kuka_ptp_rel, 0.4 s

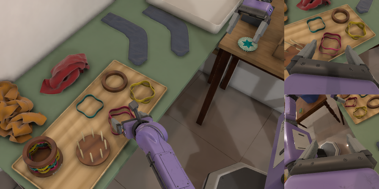R joints 145 81 75 110 115 102 -50, 384 -236 1091, 12 75 -65, 90 -36 -25, 94. L joints 117 50 64 98 90 39 -10, 649 146 892, 60 -47 -65, -69 -72 -12, 94. Torso joints 561. Camera 419 622 1796, 21 -54 -82, -91 -41 4

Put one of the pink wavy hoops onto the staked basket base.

L: PTP_REL {A1 -3.67, A2 -3.29, A3 -1.70, A4 -1.89, A5 -4.67, A6 -5.86, A7 7.23}
